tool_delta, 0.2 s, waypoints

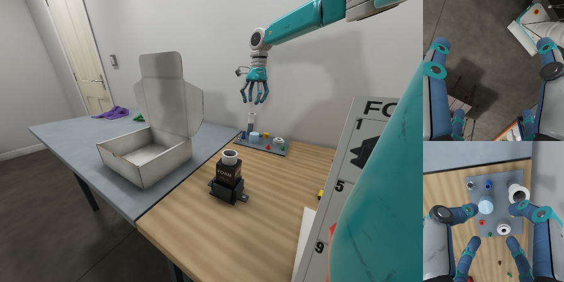R 181 105 623, -2 100 -1, 100 2 9, 55, tips 0 -34 123, 34 0 123, 0 34 123, -34 0 123. L -430 -85 -130, 0 100 0, 70 0 72, 126, tips 0 73 123, 73 0 123, 0 -73 123, -73 0 123. Base. Head -46 26. Camera 293, 0 43 90, 100 0 0

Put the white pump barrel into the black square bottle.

R532516514500501485501t500500500i500500500m500500500r500500500 B500500500
